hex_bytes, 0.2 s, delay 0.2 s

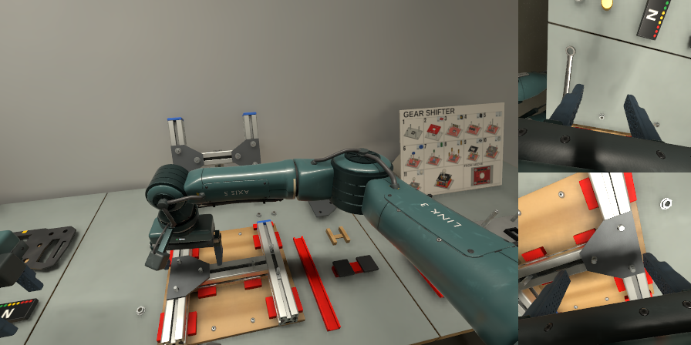R -145 443 280, 0 100 0, -100 0 -9, 103. L -389 388 165, 0 100 0, -18 0 98, 58. Base. Camera 1381, 0 59 81, 100 0 0

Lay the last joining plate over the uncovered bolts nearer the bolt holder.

56A6AB8387F07F7D110F3800800800800800800798800800800
